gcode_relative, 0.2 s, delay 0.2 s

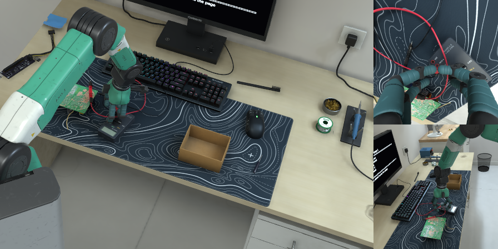R 409 -438 44, 21 7 -98, -94 29 -18, 1, tips 19 -6 132, 18 12 132, -18 38 143, -18 -21 146. Camera -863 123 1581, 55 -37 -75, -45 -89 11

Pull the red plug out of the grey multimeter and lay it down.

G91 G1 X2.3 Y-0.9 Z6.4 A0.1 B-0.1 C-0.5 S0.0
